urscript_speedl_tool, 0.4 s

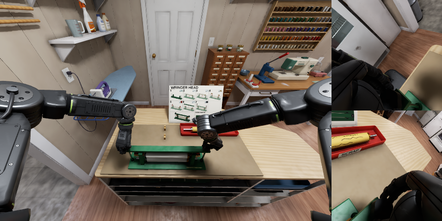R 214 501 308, -15 99 -4, 95 16 25, 29, tips 13 17 104, 20 59 105, 6 58 104, -9 36 47, -18 35 43. L -201 501 310, 4 99 15, 24 -16 96, 29, tips 13 -16 104, 20 -57 105, 5 -58 105, -9 -36 47, -19 -35 43. Base. Camera 669, 0 65 76, 100 0 0

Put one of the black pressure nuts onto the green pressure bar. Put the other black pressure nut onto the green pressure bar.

speedl(in_tool([0.000, -0.001, 0.000, 0.02, 0.03, 0.16]), a=5) # right
rq_move(209) # right
set_thumb([0.000, 0.000, 0.000]) # right
set_index([0.000, 0.000, 0.000]) # right
set_middle([0.000, 0.000, 0.000]) # right
set_ring([0.000, 0.000, 0.000]) # right
set_little([0.000, 0.000, 0.000]) # right
speedl(in_tool([0.001, -0.001, -0.001, 0.02, -0.03, 0.16]), a=5) # left
rq_move(211) # left
set_thumb([0.000, 0.000, 0.000]) # left
set_index([0.000, 0.000, 0.000]) # left
set_middle([0.000, 0.000, 0.000]) # left
set_ring([0.000, 0.000, 0.000]) # left
set_little([0.000, 0.000, 0.000]) # left
set_base([0.000, 0.000, 0.000])
